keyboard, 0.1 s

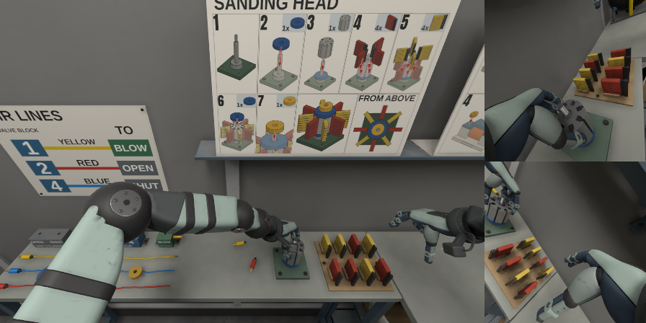R 407 450 310, -1 100 -1, -18 1 98, 81, tips 13 -11 103, 20 89 104, 5 90 105, -9 33 59. L 149 567 365, 30 94 -20, -56 1 -83, 35, tips 13 -7 105, 13 -71 105, 5 -38 53, -8 -37 47. Base. Head 0 35. Camera 653, 0 58 82, 100 0 0

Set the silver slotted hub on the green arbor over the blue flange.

R> index 0 -2 1 middle 0 -1 0 L> x15 thumb 0 4 1 index 0 -4 1
